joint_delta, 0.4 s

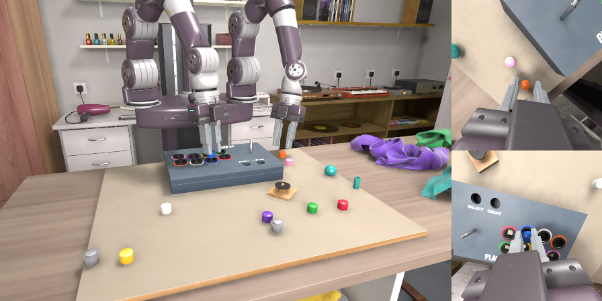R joints -24 14 29 99 0 30 0, 431 -25 94, 13 6 -99, 41 -91 0, 19. L joints 18 -2 44 115 41 22 -108, 352 224 61, 16 -20 -97, -79 -61 0, 33. Torso joints 682. Base. Camera 1133 -192 353, -90 26 -34, 28 96 0

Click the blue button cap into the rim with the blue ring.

R499510503494500493501481 L500505550471545481453500 B500500500
